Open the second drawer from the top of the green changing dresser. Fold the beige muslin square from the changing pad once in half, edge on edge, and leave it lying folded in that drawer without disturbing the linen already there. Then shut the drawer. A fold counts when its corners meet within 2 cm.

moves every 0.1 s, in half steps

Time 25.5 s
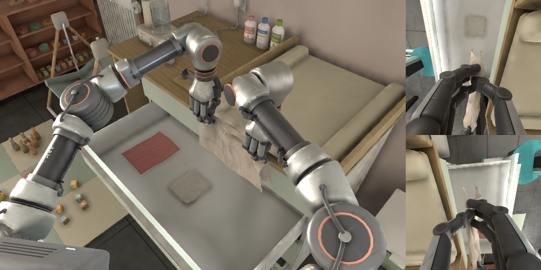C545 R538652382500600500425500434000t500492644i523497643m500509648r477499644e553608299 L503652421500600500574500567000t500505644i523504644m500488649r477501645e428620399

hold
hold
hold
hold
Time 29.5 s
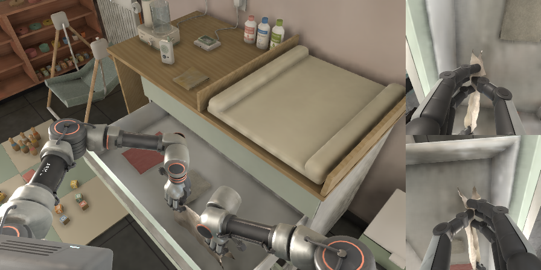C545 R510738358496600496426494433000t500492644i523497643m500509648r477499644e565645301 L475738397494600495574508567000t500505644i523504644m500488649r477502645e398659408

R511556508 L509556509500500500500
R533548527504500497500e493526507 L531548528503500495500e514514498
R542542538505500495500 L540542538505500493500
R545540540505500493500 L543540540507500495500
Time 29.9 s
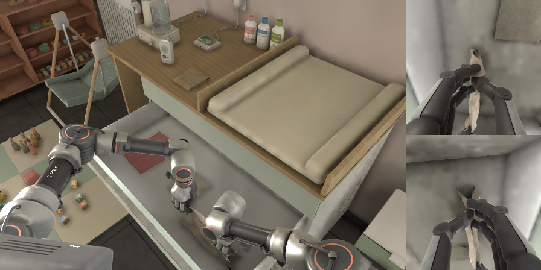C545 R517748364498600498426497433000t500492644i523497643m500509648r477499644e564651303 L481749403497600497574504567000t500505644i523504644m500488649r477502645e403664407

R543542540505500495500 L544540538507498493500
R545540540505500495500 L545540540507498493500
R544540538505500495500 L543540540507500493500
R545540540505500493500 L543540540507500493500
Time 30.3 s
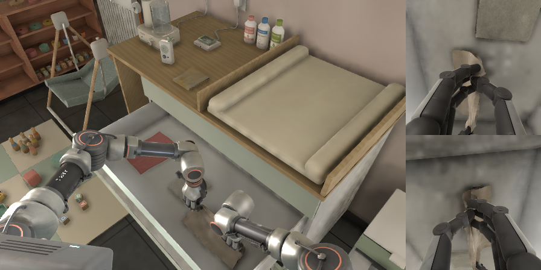C545 R526758372501600501426501433000t500492644i523497643m500509648r477499644e561659304 L491758412501600501574498567000t500505644i523504644m500488649r477502645e412669405

R545540540505500493500e479526511 L542540538507500493500
R545540540507500495500e481526509 L543540540507500493500
R545540540507500495500 L543540540507500493500
R543540540505502495500 L545540540507500493500
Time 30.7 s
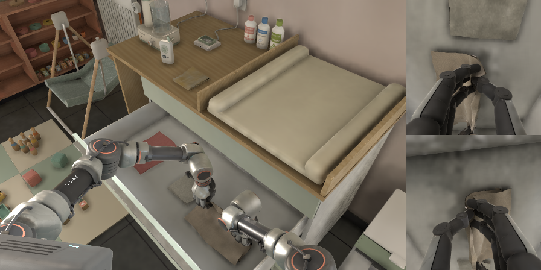C545 R536767381505600504426506433000t500492644i523497643m500509648r477499644e556666306 L500767420506600505574492567000t500505644i523504644m500488649r477502645e421675402

R542538538505500493500 L542540538507500493500
R540536536505500493500 L538536537507500493500
R531528530505500495500 L531528528
R521518521 L523518521503500495500
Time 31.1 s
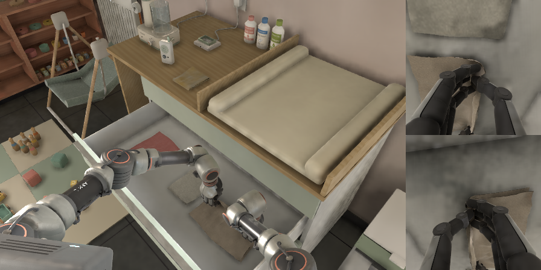C545 R543774388508599507426511433000t500492644i523497643m500509648r477499644e549674309 L508774427509599508574488566000t500505644i523504644m500488649r477502645e431681397

R514508510 L512508512
hold
hold
L500500500
hold
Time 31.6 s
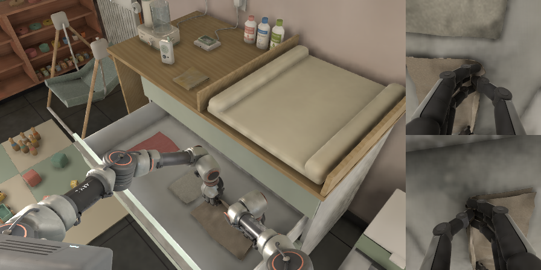C545 R544775388508599507426511433000t500492644i523497643m500509648r477499644e547676309 L509775428510599509574486566000t500505644i523504644m500488649r477502645e432682396

hold
Rt500511495i500502501m500490496r500500499 Lt500489494i500498500m500513495r500500499
Rt500500498i500512502m500500498r500510501 Lt500501498i500488502m500503497r500490501
Rt500487500i500521503m500510499r500516502 Lt500515500i500477503m500493498r500480502
Rt500483501i500517502m500514499r500522502 Lt500519501i500481502m500489498r500483501
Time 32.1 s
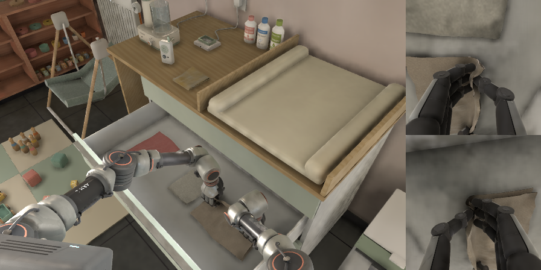C545 R544775388508599507426511433007t500488644i523510645m500513646r477509646e548676309 L508775428510599509574486566006t500510644i523490646m500487647r477490646e432682396

Rt500483502i500517502m500513500 Lt500519501i500482501m500488499r500483501
Rt500490501 Lt500511501i500490501m500492500
Rm500503500 Lm500497500
hold
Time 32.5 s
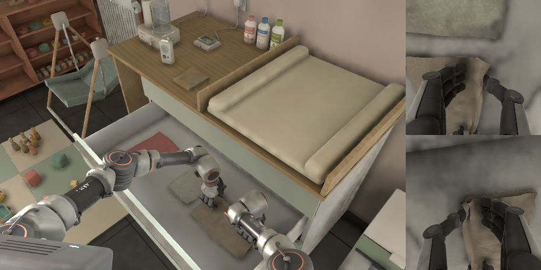C545 R544775388508599507426511433030t500476645i523522647m500523647r477522646e548676309 L509775428510599509574486566029t500524645i523478647m500477647r477478646e432682396

R498492498 L498490498
R493474495 L493474495
R484460486e528460498 L486460486498500502500
R474454474498500502500e535452493 L474454474497500505500
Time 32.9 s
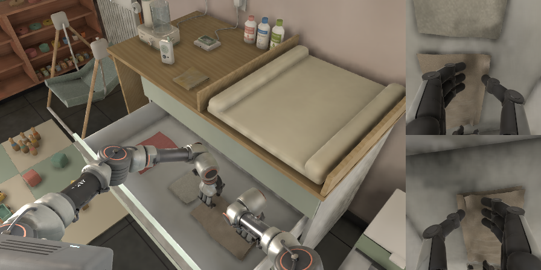C545 R541769386509599508426511433030t500475645i523523647m500523647r477523646e551671309 L506769426509599509574487566030t500525645i523477647m500477647r477477646e429679398

R465456467495500505500e532454487 L465454467495498507500
R460462464495500505500 L458462464493498507500
R463470467495500505500 L463470467493500507500
R472478474495502505500 L472478474
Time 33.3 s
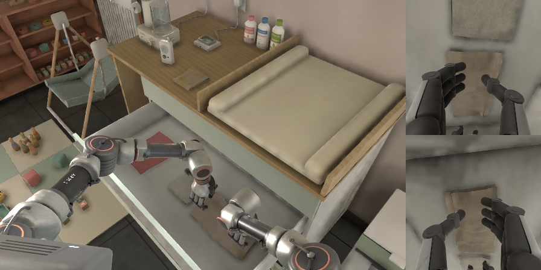C545 R533761379506600504426507433030t500475645i523523647m500523647r477523646e558662306 L498761418505600505574493567030t500525645i523477647m500477647r477477646e419673403

R483488484 L483488484497500505500
R493496495498500502500 L493496493
R498500498
hold
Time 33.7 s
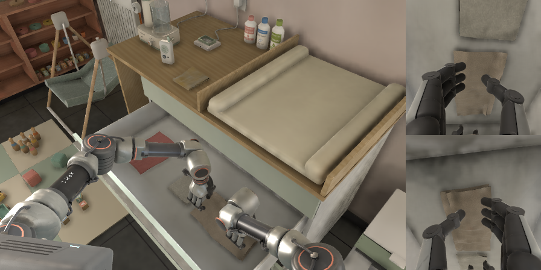C545 R532760378504600503426505433030t500475645i523523647m500523647r477523646e559661306 L496760417504600504574495567030t500525645i523477647m500477647r477477646e418672404

hold
R502490500 L488484502501502494500t500495500i500505500m500505500r500504500
R500478500 L474466502502506488500
R498462500 L460450502505508481500t500495500i500505500m500505500r500504500
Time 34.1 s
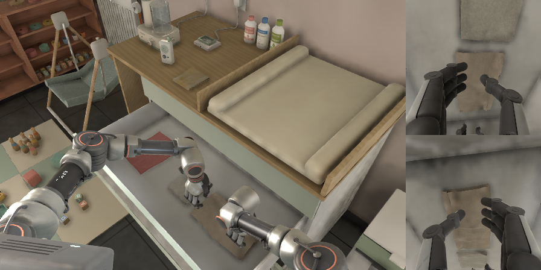C545 R532757377504600503426505433030t500475645i523523647m500523647r477523646e559660305 L493755417510599505575489565023t500521645i523481647m500481647r477480646e412670405

R500448500 L449438498507508477500t500495500i500506500m500505500r500504500
R500434502e510450496 L436430492508508474500t500495500i500505500m500505500r500504500
R500426500 L427428487508510474500t500495500i500505500m500505500r500504500
R500422500 L422430482510508472500t500495500i500506500m500505500r500504500
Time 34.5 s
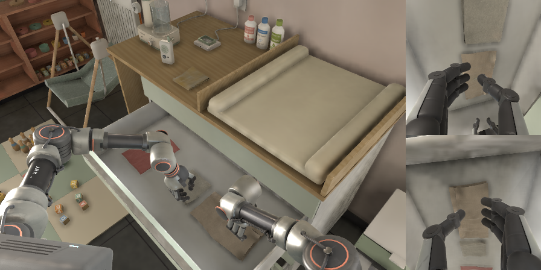C545 R532742378504600504426506433030t500475645i523523647m500523647r477523646e562650304 L479739415530595511575469559012t500516645i523487647m500486647r477484646e385662406

R500422500 L417438476510508472500t500495500i500506500m500505500r500504500
R500428500 L415442473510508472500t500495500i500506500m500505500r500504500
R500434500 L414448469510506474500t500495500i500506500m500505500r500504500
R500446500e501466496 L411456463512504474500t500495500i500505500m500505500r500504500
